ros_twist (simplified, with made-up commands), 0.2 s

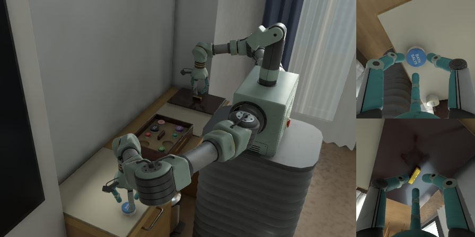R 464 -509 71, 0 0 -100, 0 -100 0, 32, tips 0 -24 147, 21 12 146, -20 12 147. L 360 380 61, 0 -1 -100, 98 21 0, 52, tips 0 34 147, 29 -17 146, -29 -17 146. Base. Camera -150 1165 985, 34 -78 -52, -90 -42 5

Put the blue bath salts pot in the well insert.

right_twist: {linear: {x: 0.000, y: 0.000, z: 0.000}, angular: {x: 0.00, y: 0.00, z: 0.00}}
right_gripper: {position: 0.032}
right_thumb: {thumb_x: 0.000, thumb_y: 0.000, thumb_z: 0.000}
right_index: {index_x: 0.000, index_y: 0.000, index_z: 0.000}
right_middle: {middle_x: 0.000, middle_y: 0.000, middle_z: 0.000}
left_twist: {linear: {x: 0.000, y: 0.001, z: -0.052}, angular: {x: 0.02, y: -0.02, z: 0.00}}
left_gripper: {position: 0.059}
left_thumb: {thumb_x: 0.000, thumb_y: 0.000, thumb_z: 0.000}
left_index: {index_x: 0.000, index_y: 0.000, index_z: 0.000}
left_middle: {middle_x: 0.000, middle_y: 0.000, middle_z: 0.000}
cmd_vel: {linear: {x: 0.000, y: 0.000}, angular: {z: 0.00}}
